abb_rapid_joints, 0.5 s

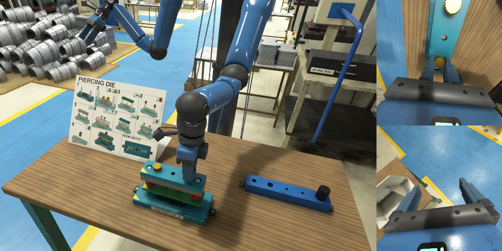R joints 59 9 132 32 -103 152, 403 -530 353, 70 -16 -70, -23 -97 0, 94. L joints 12 30 74 0 -104 101, 600 324 160, 0 0 -100, -92 -39 0, 25. Torso joints 832. Base. Camera 960 608 650, -63 -52 -57, -65 76 3
T_ROB_R: MoveAbsJ [59.1,9.5,131.6,32.2,-103.2,152.4], vmax, fine, tool0;
T_ROB_R: g_MoveTo 94.0;
T_ROB_L: MoveAbsJ [11.7,30.2,74.1,-0.2,-104.3,101.2], vmax, fine, tool0;
T_ROB_L: g_MoveTo 24.5;
Set_torso [832.1];
Set_base [0.0,0.0,0.0];

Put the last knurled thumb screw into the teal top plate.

T_ROB_R: MoveAbsJ [58.9,9.5,131.6,32.0,-103.1,152.5], vmax, fine, tool0;
T_ROB_L: MoveAbsJ [11.8,29.9,73.2,0.0,-102.8,101.1], vmax, fine, tool0;
T_ROB_L: g_MoveTo 0.0;
